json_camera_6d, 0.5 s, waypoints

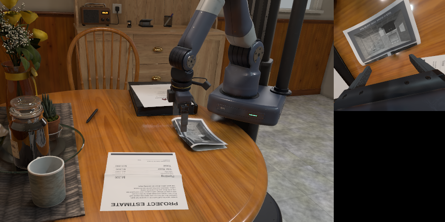R 45 31 1085, -2 89 46, 19 45 -87, 110. Camera 517, 6 -92 -39
{"arm": {"position": [0.045, 0.031, 1.085], "rotation": [0.981, -0.068, 0.184, 0.195, 0.452, -0.870], "gripper": 0.110}}

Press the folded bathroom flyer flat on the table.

{"arm": {"position": [0.048, 0.036, 1.087], "rotation": [0.941, -0.073, 0.330, 0.331, 0.390, -0.859], "gripper": 0.110}}
